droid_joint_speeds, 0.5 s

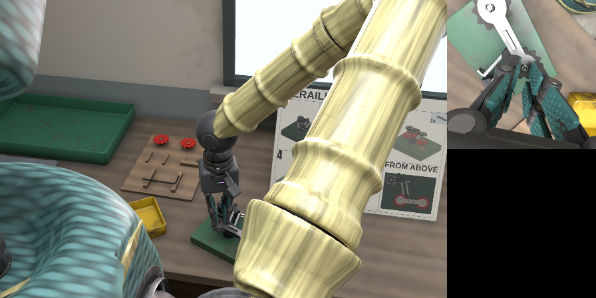R joints 126 24 32 124 -78 -41 59, 582 -119 97, 0 0 -100, -31 95 0, 15. Torso joints 662. Camera -182 -251 897, 77 12 -62, 15 -99 -1

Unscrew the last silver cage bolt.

[0.14, -0.17, -0.23, 0.02, 0.20, 0.25, 1.82, 0.87, -0.002]
